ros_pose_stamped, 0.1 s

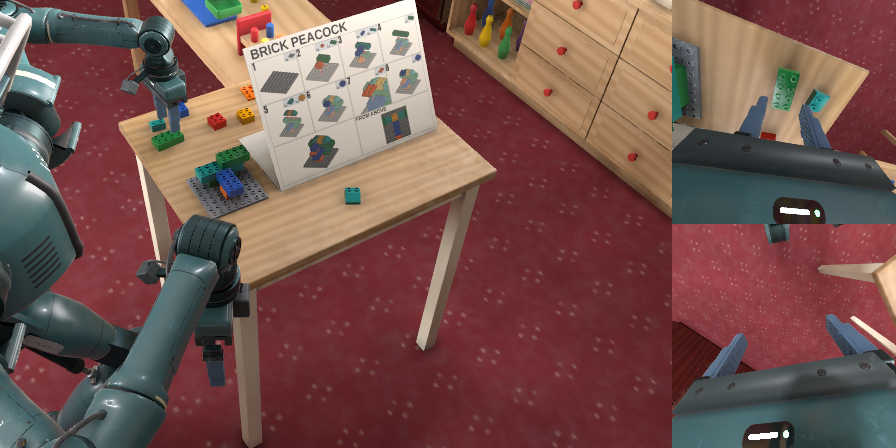R 382 -167 213, 0 0 -100, 0 100 0, 110. L 230 503 61, -1 0 -100, -58 82 1, 45. Base. Camera 462 -736 1077, 8 67 -74, 100 -6 6
right_pose: {position: {x: 0.3819, y: -0.1670, z: 0.2130}, orientation: {x: 0.001, y: 1.000, z: 0.000, w: 0.000}}
right_gripper: {position: 0.1100}
left_pose: {position: {x: 0.2297, y: 0.5032, z: 0.0612}, orientation: {x: 0.304, y: -0.953, z: -0.002, w: 0.002}}
left_gripper: {position: 0.0450}
base: {forward: 0.0000, left: 0.0000, turn_left: 0.000}

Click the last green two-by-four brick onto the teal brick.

right_pose: {position: {x: 0.3818, y: -0.1669, z: 0.2129}, orientation: {x: 0.001, y: 1.000, z: 0.000, w: 0.000}}
left_pose: {position: {x: 0.2304, y: 0.5020, z: 0.0532}, orientation: {x: 0.304, y: -0.953, z: -0.002, w: 0.002}}
left_gripper: {position: 0.0500}
base: {forward: 0.0002, left: 0.0000, turn_left: 0.000}
